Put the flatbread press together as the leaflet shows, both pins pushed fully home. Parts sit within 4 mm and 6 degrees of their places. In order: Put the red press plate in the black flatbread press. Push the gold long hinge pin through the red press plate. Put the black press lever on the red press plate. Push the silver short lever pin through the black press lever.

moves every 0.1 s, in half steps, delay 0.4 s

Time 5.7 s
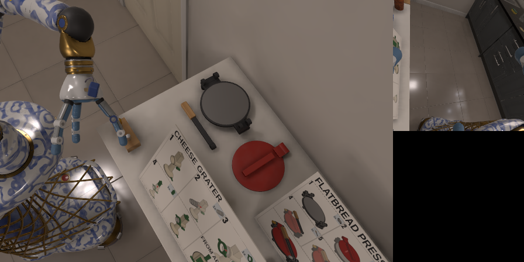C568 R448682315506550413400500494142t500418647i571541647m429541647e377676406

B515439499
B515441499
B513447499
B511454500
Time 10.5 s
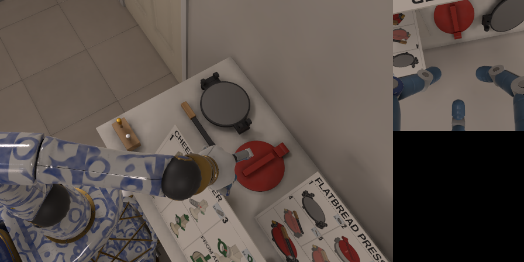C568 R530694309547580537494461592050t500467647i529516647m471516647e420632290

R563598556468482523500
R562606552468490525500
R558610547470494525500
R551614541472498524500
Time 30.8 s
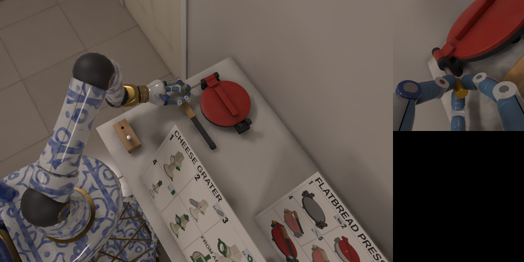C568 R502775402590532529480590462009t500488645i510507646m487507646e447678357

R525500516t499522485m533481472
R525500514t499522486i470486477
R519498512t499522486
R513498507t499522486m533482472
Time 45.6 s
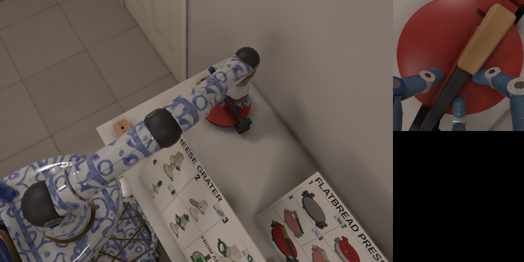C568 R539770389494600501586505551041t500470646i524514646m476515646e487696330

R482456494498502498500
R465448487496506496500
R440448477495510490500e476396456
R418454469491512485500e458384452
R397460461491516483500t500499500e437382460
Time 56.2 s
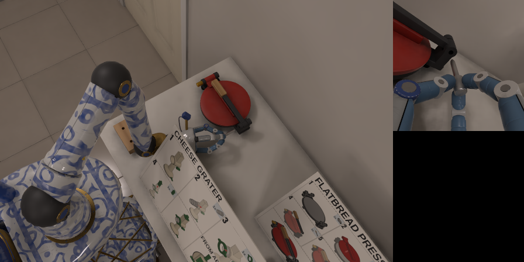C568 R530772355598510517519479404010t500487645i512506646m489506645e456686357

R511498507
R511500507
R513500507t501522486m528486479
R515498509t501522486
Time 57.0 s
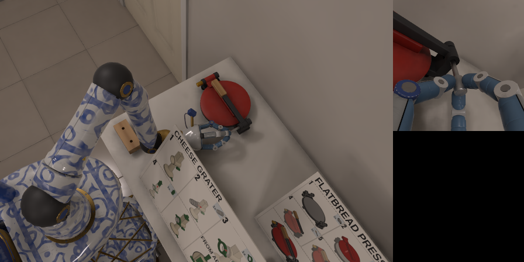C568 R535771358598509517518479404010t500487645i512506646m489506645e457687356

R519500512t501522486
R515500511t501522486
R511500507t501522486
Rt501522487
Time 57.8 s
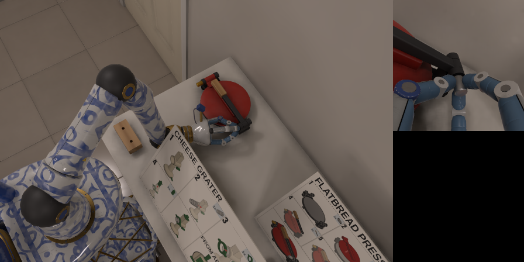C568 R542771363598509518519479404009t500488645i512507646m489507645e459688356

R504498500t500506497i490494495m508496496
R502500500t500499500i500500501m500500501
Rt500499500i501500500m499500500
Rt500498500i501500499m499500499
Rt500498500i501500499m499501499
Rt500493500i505503499m495503499
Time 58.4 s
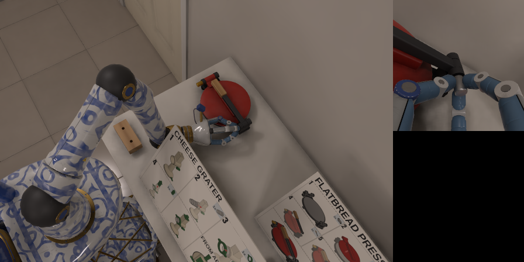C568 R542771363598509518519479404010t500488645i512507646m489507645e459688356

Rt500486501i511506500m489507500
Rm490506501
Rt500493501i506503500m493504501
R498498498i502501501
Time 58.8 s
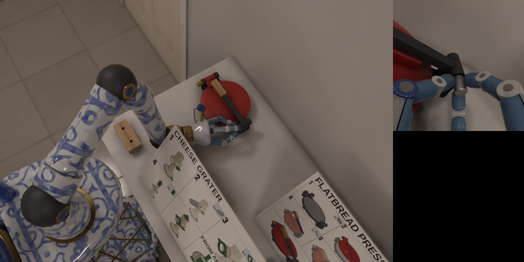C568 R542771363598509518519479404015t500485645i514508646m486508646e459688356

R492498495t500500501
R487498493e500496498
R479498492e498494498
R472492498
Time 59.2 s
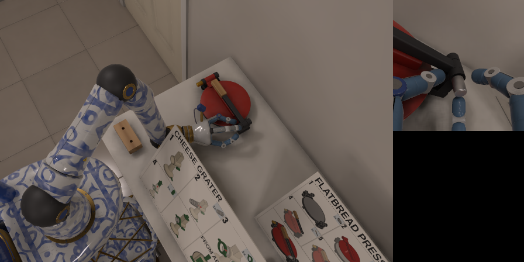C568 R542771363598509518519479404039t500472646i524514646m477514646e459688356

R461480513
R450466526500502502500
R435454534497502512500
R427446536496500522500
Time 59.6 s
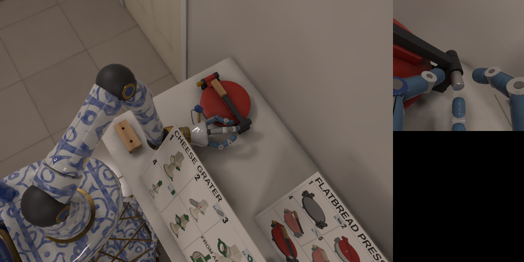C568 R540771361598509518519479404040t500472647i524514647m476514646e458687356

R425442532496500528500
R427444528495500530500
R429444526495500530500
R432444524494500528500
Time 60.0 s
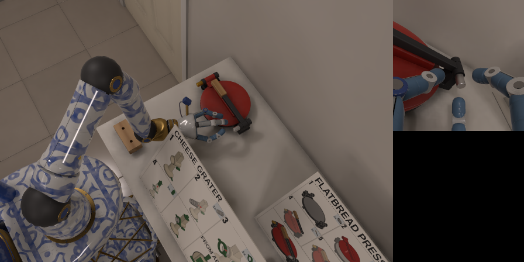C568 R528764366598513517520479404040t500472647i524514647m476514646e450677355

R438448523494500526500
R446452523496500522500
R456456522499500516500
R468466517499502510500
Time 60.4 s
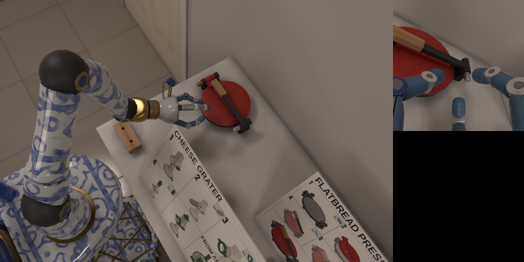C568 R512752373593534517524481405040t500472647i524514647m476514646e437654342

R485482511
R498494504500500502500
hold
hold
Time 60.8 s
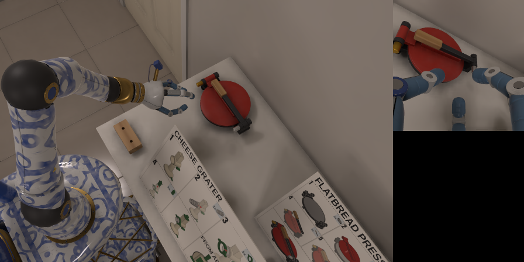C568 R499742377586548516528482406040t500472647i524514647m476514646e428643328

R500500500
hold
hold
hold
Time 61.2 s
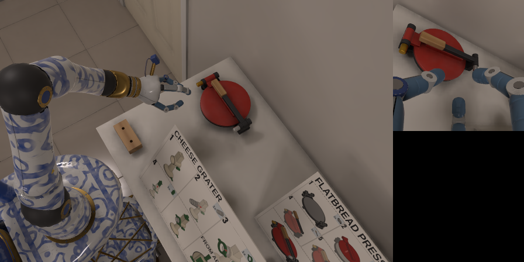C568 R497740378585551515528483405040t500472647i524514647m476514646e427642326

hold
hold
hold
hold
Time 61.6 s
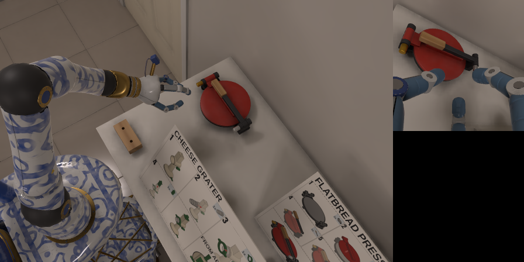C568 R497740378585550515528483405040t500472647i524514647m476514646e427642326

hold
hold
hold
hold
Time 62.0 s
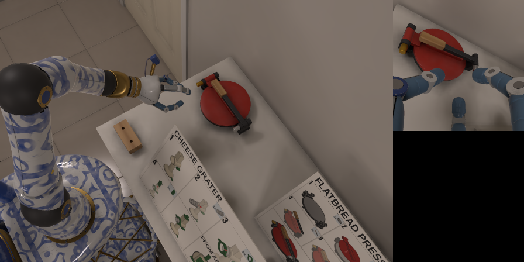C568 R497740378585550515528483405040t500472647i524514647m476514646e427642326

done
